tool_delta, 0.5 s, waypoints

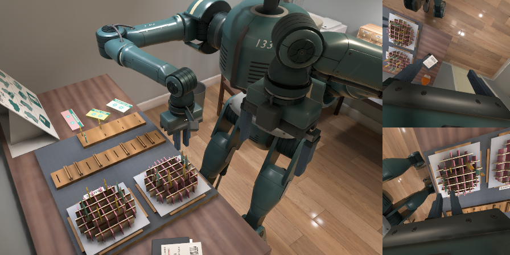R -26 612 664, -2 100 1, -83 -1 -56, 19. L 145 388 404, 0 100 0, 69 0 -73, 110. Base. Camera 771, 0 64 77, 100 0 0

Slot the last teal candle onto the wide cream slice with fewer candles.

R436540475500500500500 L500500500 B500500500
